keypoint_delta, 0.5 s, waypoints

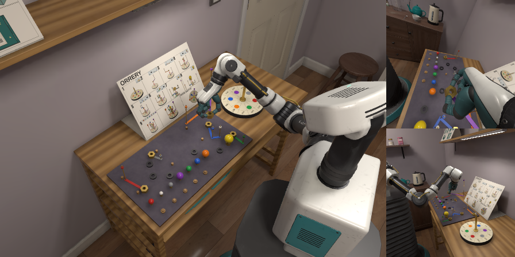R 70 902 874, 12 96 -27, -90 0 -43, 13, tips 18 27 107, 19 65 108, 6 45 63, -10 43 56, -22 42 51. Base. Camera 1902, 0 75 67, 100 0 0

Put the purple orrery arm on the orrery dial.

R501499500488501495511501506t502520491i502481488m500500500r500499500l500500500 B465425541
